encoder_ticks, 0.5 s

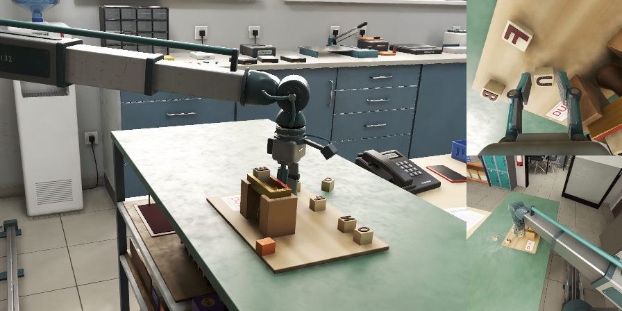R joints 32 85 172 172 0 -85 22, 728 -426 39, 0 0 -100, -81 -58 0, 42. Torso joints 691. Base. Camera 196 -1323 469, 39 87 -31, 92 -40 3
2414,3020,172,172,2049,1077,2301,42,691,0,0,2048

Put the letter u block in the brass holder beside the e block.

2414,3020,171,171,2049,1078,2302,16,691,0,0,2048
